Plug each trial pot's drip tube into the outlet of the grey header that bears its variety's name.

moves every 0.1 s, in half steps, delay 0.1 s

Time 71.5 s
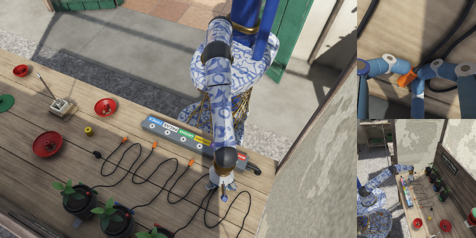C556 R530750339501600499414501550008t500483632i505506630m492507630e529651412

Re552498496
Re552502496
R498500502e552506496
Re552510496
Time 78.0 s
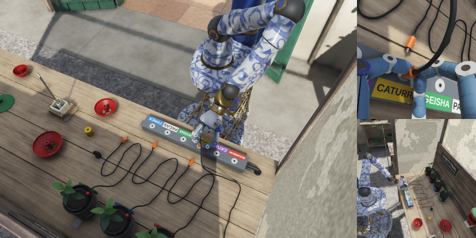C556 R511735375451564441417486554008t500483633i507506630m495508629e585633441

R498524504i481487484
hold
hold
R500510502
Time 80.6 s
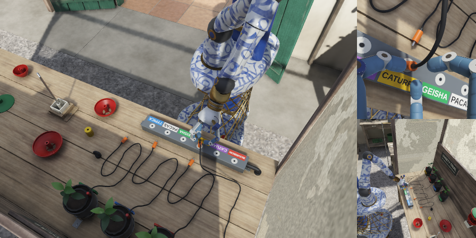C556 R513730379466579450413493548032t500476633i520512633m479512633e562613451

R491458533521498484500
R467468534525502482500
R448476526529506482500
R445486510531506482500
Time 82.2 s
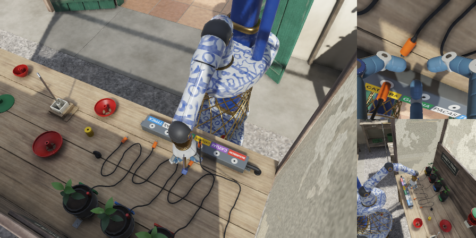C556 R501739363508599512414500551031t500477633i520512633m479512633e526638420

R506500496
hold
hold
R496516498494502504500
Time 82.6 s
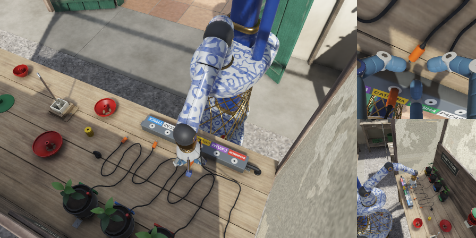C556 R503740362508599512414501551031t500477633i520512633m479512633e527638420

R494532496490504505500
R496538496492504505500
R498536498494502504500
R498530500
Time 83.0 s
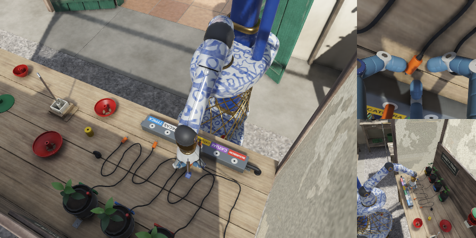C556 R502748361504600506415501553031t500477633i520512633m479512633e527639419

R498522500
R500514502
hold
hold
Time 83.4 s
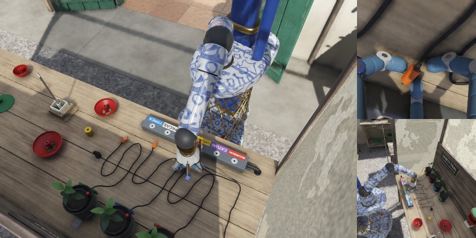C556 R502750361504600506415500553030t500477633i520512632m481512632e527641418

R504502504496502502500t500505500i496498501m504497501
R504500506
R504500504494500504500i496497500
R502502502492500503500t500504500i495497500m504496500
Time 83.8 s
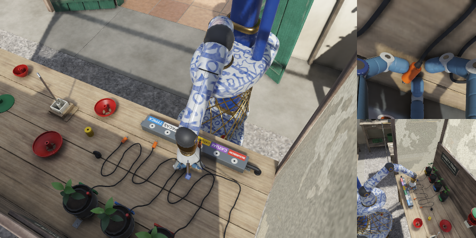C556 R502750361503600504415500553022t500481633i517510633m485510633e527640419

R502504502492502503500i496497500m504496500
R502504504494502504500t500499500i496497500m502497500
R502504502494500504500t500500499i499499499m501498499
Rt500504497i496498496m504496496
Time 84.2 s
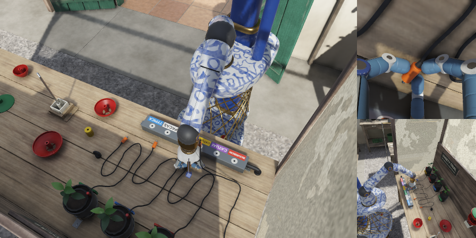C556 R502749361501600501415500553016t500481633i513508633m489509633e528638420

Rt500508496i493496494m507494494
Rt500509495i490494493m509492493
Rm508493493
Rt500509495i491494494
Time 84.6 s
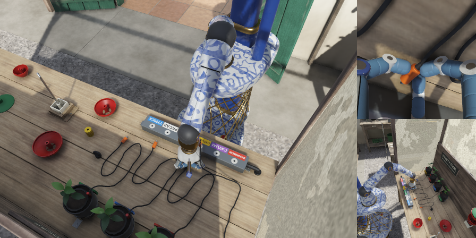C556 R502750361501600501415500553010t500483632i510507630m494508631e528638420

Ri492494495
hold
hold
Re516502497
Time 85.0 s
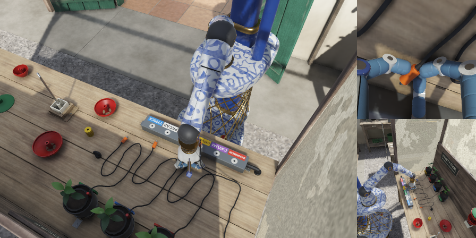C556 R502750361500600500415500553010t500483632i509507631m494508630e528638420

R502500502500502500500e539508489
Re553514486
R502500502m505492494e557520486
Re559526486
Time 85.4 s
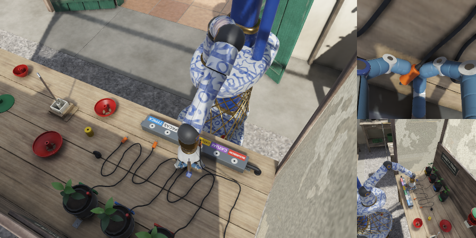C556 R502750361501600500415500553010t500483632i509507631m495508630e538641417

Re559530484
Re559536484
R500492502e553530492
R502472502e532506502
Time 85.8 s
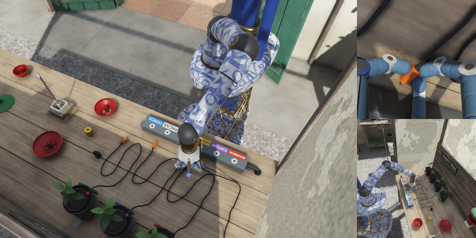C556 R502750361501600500415500553010t500483632i509507631m495508631e550648414

R504444502498498502500t500509496i493494495m505492495
R504420500494498506500t500507497i495495497m503494497
R508404501491496509500
R512396501489494511500t500508496i494495496m504493496
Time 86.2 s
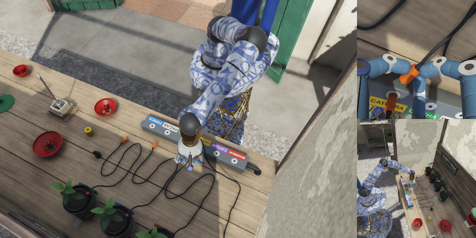C556 R503733362497600496414499552010t500483633i509507631m494508631e555639420

R514392499485492513500t500509495i493494495m505492495e538442555
R514392501485492515500t500510495i492493494m506492494
R524398500485492517500t500510494m507492493
R546414495483492517500i491493493
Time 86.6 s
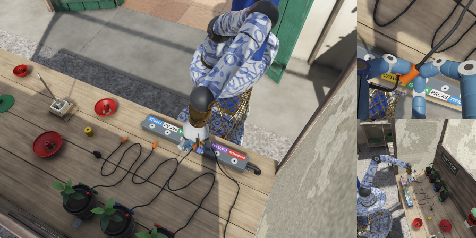C556 R507710361486598483412496546010t500483633i509507631m494508631e563626434

R571436489481492519500
R593468487481490519500
R605494486481490519500
R606506484480490521500t500508496i494494496m504493496
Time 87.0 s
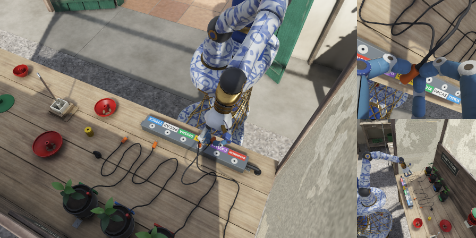C556 R525701358475591467410490541010t500483633i509507631m494508631e577622448

R595514485478490520500i495495496e583530546
R571526489476490520500
R544538495476488522500
R524548498474488522500
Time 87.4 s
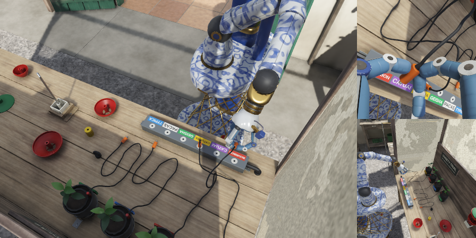C556 R541706355464579450409482536010t500483633i509507631m494508632e593628457

R512552501474488522500
R508554501474488524500t500509495i493494495m505492495
R508554501474488524500t500510495i492493494m506492494
R508552501474488522500t500511494i491493493m507491493
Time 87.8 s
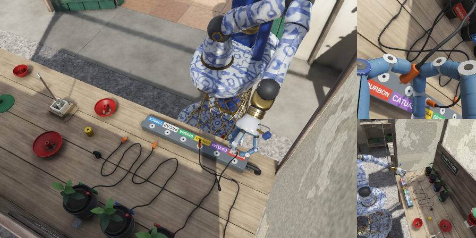C556 R544718355457560433410472533010t500483633i509507632m494508632e600636458

R508552501476488522500t500509495i494494495m504493495
R506548500476488520500t500508496i494494496
R506540500479490518500
R502530500485492513500
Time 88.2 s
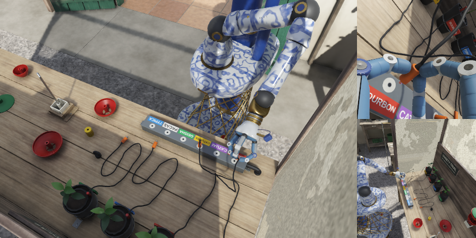C556 R545728354455540420412463531010t500483634i509507632m494508632e607649455

R500520502491494509500
hold
hold
R500512502
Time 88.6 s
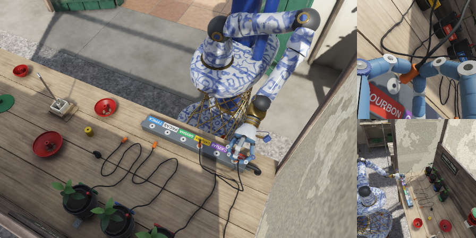C556 R545730355455535418413461531010t500483634i509507632m494508632e609653454

R500522504
R500518502
R498512500
hold
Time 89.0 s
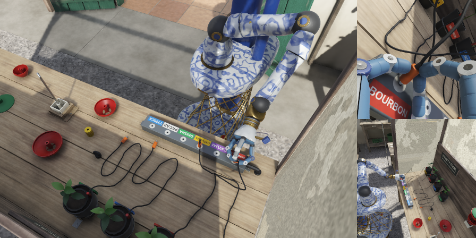C556 R545734355455535417413461531010t500483634i509507632m494508632e609656453

R500504502500500500500t500509494i493494494m505492494
Rt500510494i492493493m506492494
Rt500511493i491493492m507491492
Rt500511494m507491493
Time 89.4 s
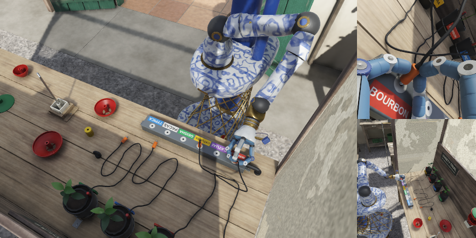C556 R545734355455534417413461531010t500483633i509507632m495508632e610656453

hold
R498504504504502494500
R498502506507504488500
R497502508509506483500
R499502510511506481500
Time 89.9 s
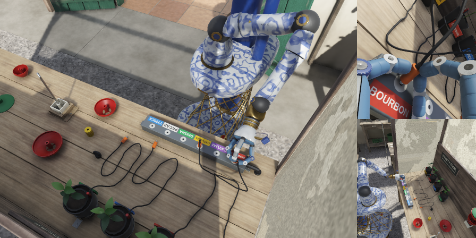C556 R545734355456539419412465531010t500484634i509507632m495508632e606650451

R499504512513506481500
R499504512513506483500
R499504512513506483500
R499504510513506481500
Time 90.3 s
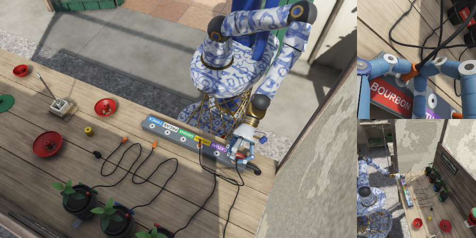C556 R545734357459552425409475533010t500483634i510508632m496509632e599640450

R497506508513506481500
R497506508511506481500
R499508508509506487500
R499508508506502494500
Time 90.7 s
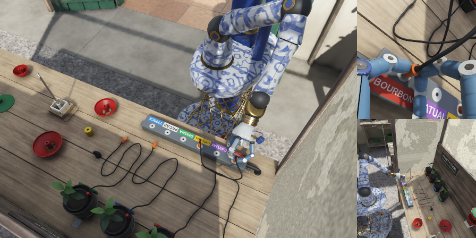C556 R544734358463563431408486536010t500483634i510507631m497509631e591633448

hold
hold
hold
hold
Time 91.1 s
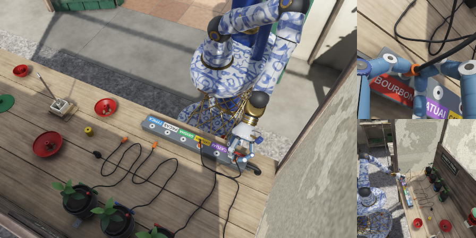C556 R545734358464564432408486536010t500483634i510507631m497509631e590632448

R498512504t500514491i488491492m506489492
R498516504t500519486i482488485m512486485
R498520506t500520485i481487484m513485484
R498520506i480487483m514485483
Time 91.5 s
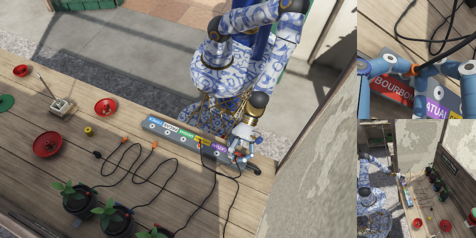C556 R545735358464564432408487536009t500483634i510507631m498508630e590632447

R496522504m513485484
R494524504i480488484
hold
hold
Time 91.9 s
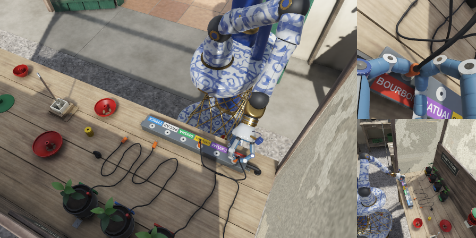C556 R545737359464564432408487536008t500483633i510505630m499508630e590633446

hold
hold
hold
hold
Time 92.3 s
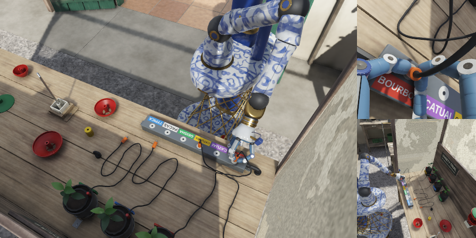C556 R545737359465564432408487536007t500483633i510505630m499508629e590633446

R488512499
R484512495
R482516495
R486520497
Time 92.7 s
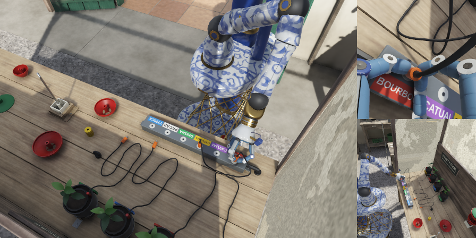C556 R545737358465564432407487536007t500483632i510504630m499507629e589633445

R488524499
R488528499
R486532499e505522482
R486534499
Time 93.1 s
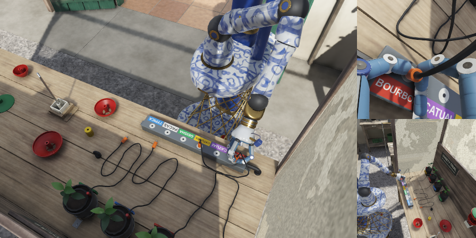C556 R544739358464565433408486536003t500489629i508498627m504507627e590634444

R488528497t500513493i482497488m507486488
Rt500512494i480497488m506486488
hold
Rt500512493i479496487m506486487
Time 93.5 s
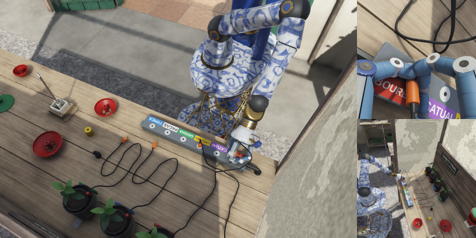C556 R544739358463567435408485536002t500493629i510497628m507507628e591635445

Rt500512492i478496486m507485486
Rt500512492
Rt500512492
R490518493t500510494i479497489m504487489
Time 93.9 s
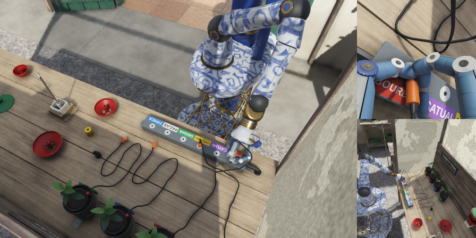C556 R544739359463566435408484536002t500494629i510496629m508506628e591635445

R490510493t500509495i481498491m503488491
R490502493t500508496i482499492m502488492
R490496495m501489493
R494490498t500507495i483500492
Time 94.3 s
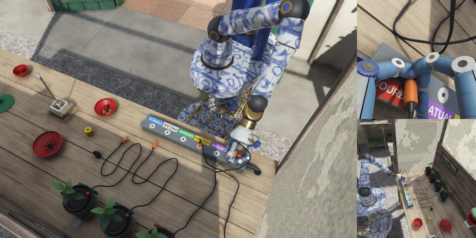C556 R543739358463565434408485536001t500494631i510496630m506506629e590635445

R500488498t500507495i484500492m502489493
R502492500t500507495i484500492m503489493
Rt500507496i484500493
Ri485500493m503490494
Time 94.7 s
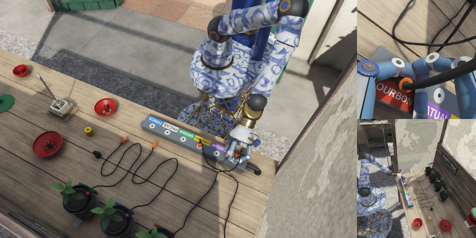C556 R543737358464565433408486536000t500493631i510497631m505506630e589633445

hold
Rt500506496i486501494m501491495
Rt500505497i488502496m500491497
Rt500508495i485500492m503489493
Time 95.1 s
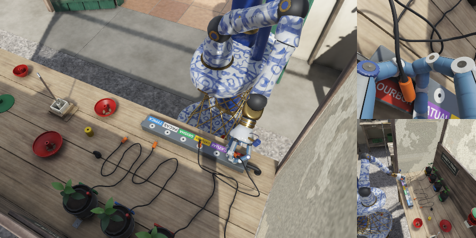C556 R543737358464564433408486536000t500493632i509497632m503507631e589633445

Rt500507495i486500493m503490494
Rt500508494i484499492m505489493
hold
hold
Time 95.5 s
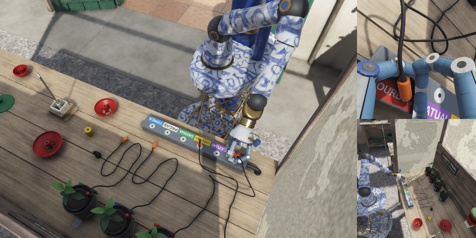C556 R543737358464564433408486536000t500493633i509497632m503506631e589633445

hold
hold
hold
hold
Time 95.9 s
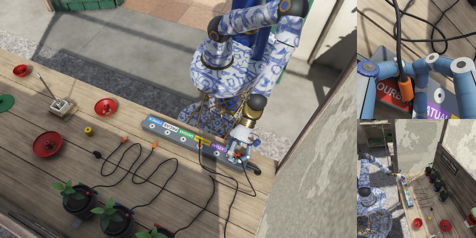C556 R543737358464564433408486536000t500493633i509497632m503506631e589633445

hold
hold
hold
hold
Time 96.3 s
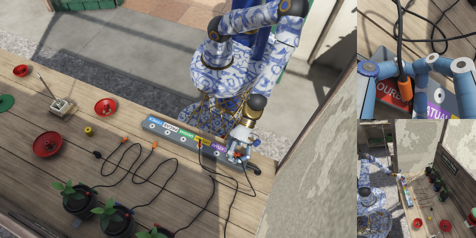C556 R543737358464564433408486536000t500493633i509497632m503506631e589633445

hold
hold
R500498500508498503500i487496492m506493493
R500498500514494505500t500501496i494500495m499497496
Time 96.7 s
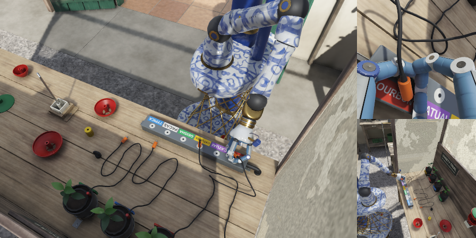C556 R543737358464566434408484535000t500493633i509497632m503506631e590633445

R500500498519490507500t500491500i505507499m487504500
R500500498527490510500t500485501i512511501m479509502
R502500498529488510500t500486501i512511502m481508503
R502498498531486510500i507510502m486503502
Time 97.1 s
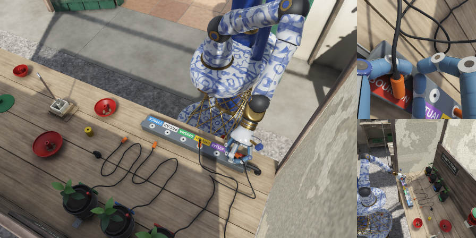C556 R543737358464575444407472523022t500480633i518505632m487512632e590634446

R500498498531486508500
R500500500530486506500i500504500
R502500502530484502500t500499500
R504502502532484496500
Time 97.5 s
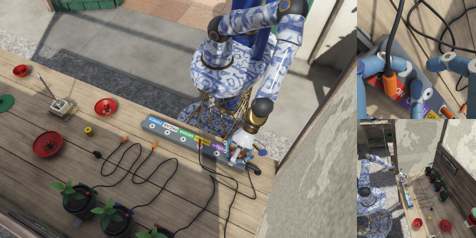C556 R544737358466585459407465504031t500477632i520512633m480512633e587633443

R504502502531484494500
R502500502531482494500
R502500502529480494500t500498501
R504500502529480492500t500499500
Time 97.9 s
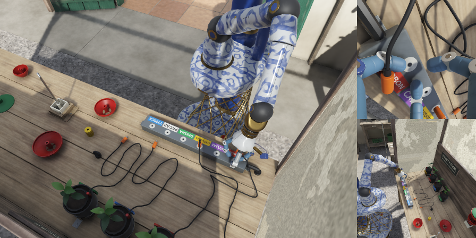C556 R545738359474594476406470484032t500476633i520512633m480512633e578631437

R504498504527480490500t500501500
R502498506523478486500t500501500
R502500506523476484500
R502500506523478486500
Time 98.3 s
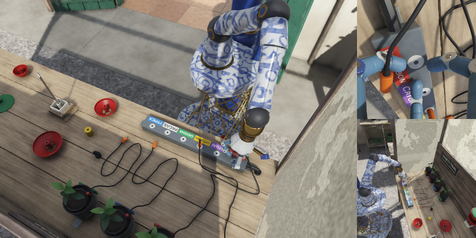C556 R546738361486599491409483463031t500476633i520512633m480512633e568630432

R504500504521478488500
R502498504519480487500
R502500504517484489500
R502500502511490493500
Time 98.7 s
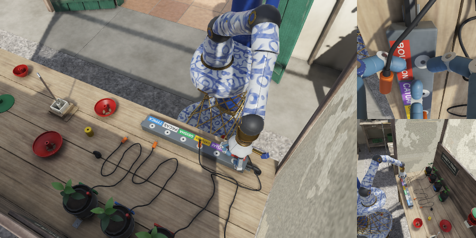C556 R547738362495600504415498448031t500476633i520512633m480512633e562632427

R500500502504496496500
R500500502
hold
hold
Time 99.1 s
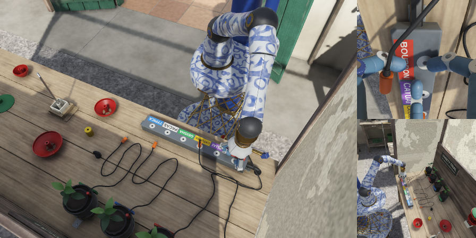C556 R547738362497600506416500446031t500476633i520512633m480512633e561632427

hold
R494500496
R491500491t500497500i503501500m498501500
R489498489t500492500i508504500m493504500
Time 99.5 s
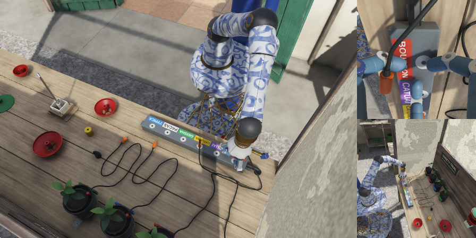C556 R546738361497600506416500447032t500476633i521512633m479512633e560633426

R487496489t500490503i510506504m490506504
R487496489
R489494489t500496502
R492494493
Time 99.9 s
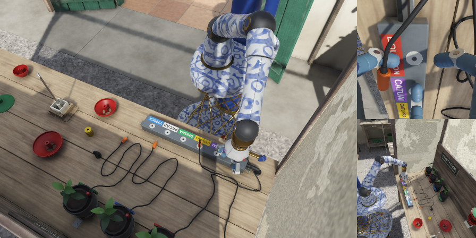C556 R543737359497600506415500447053t500466636i530518636m470518636e558634425

R496496498
R498496498
Rt500499501
R500498500
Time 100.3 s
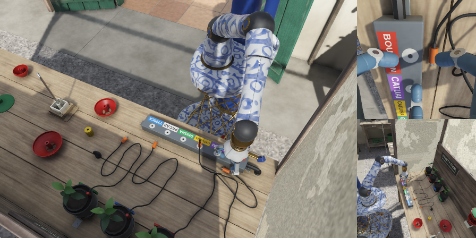C556 R542736358497600506416500447054t500465636i530518637m469518637e558634424

hold
hold
hold
R498500498502508500500t500505496i496497496m504497496
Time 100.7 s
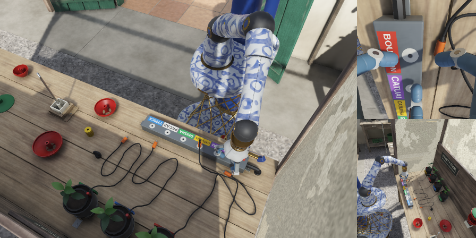C556 R543736358497600506416500446055t500465637i530518637m469518637e558634424

R498502494504516498500t500511496i491495496m509495496
R499504490504524496500t500504499i496497499m505497499
R497504490504530496500t500511494i484491492m516491492
R497504490506532498500t500497499i496498499m504498499
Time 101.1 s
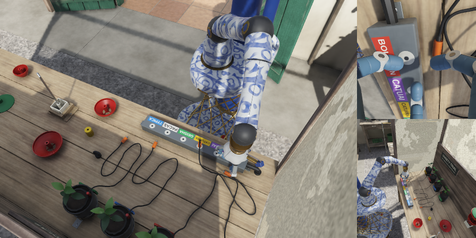C556 R542737357500600509408503462036t500473633i522513633m478513633e557638422

R499504488506532498500t500502500
R499504488504532496500t500500502
R497504488504532496500i502501501
R495508490506528496500t500502500
